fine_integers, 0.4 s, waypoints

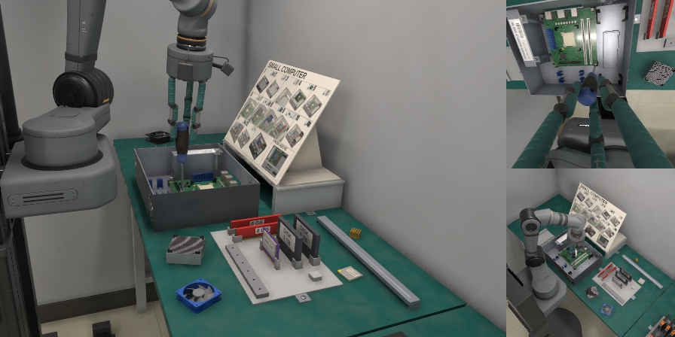R 326 62 214, -5 15 -99, 62 -77 -14, 36. Base. Camera 102 -894 491, 37 86 -35, 93 -37 5
32627,6232,21400,-28221,-9807,-36,3643,0,0,0

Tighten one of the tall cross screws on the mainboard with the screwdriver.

32896,6718,21445,-20937,-21650,673,23,1,-11,0
